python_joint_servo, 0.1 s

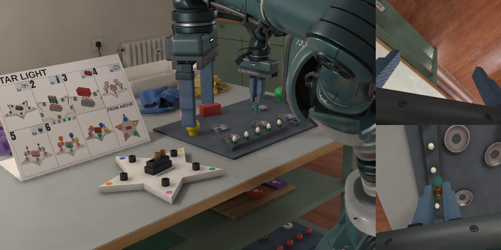R joints 55 106 -59 134 -89 80 -33, 278 -404 139, 6 -3 -100, 90 -43 7, 13. L joints 10 114 23 127 -50 100 -137, 268 318 329, 0 0 -100, 0 100 0, 110. Torso joints 415. Base. Camera 71 1070 562, 26 -91 -32, -96 -26 -5
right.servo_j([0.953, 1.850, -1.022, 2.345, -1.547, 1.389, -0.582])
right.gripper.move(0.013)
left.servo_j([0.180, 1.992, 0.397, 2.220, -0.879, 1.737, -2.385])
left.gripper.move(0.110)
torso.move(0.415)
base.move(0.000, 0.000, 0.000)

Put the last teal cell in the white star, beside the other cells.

right.servo_j([0.943, 1.612, -0.931, 2.339, -1.613, 1.532, -0.389])
right.gripper.move(0.000)
left.servo_j([0.179, 1.991, 0.397, 2.219, -0.879, 1.737, -2.386])
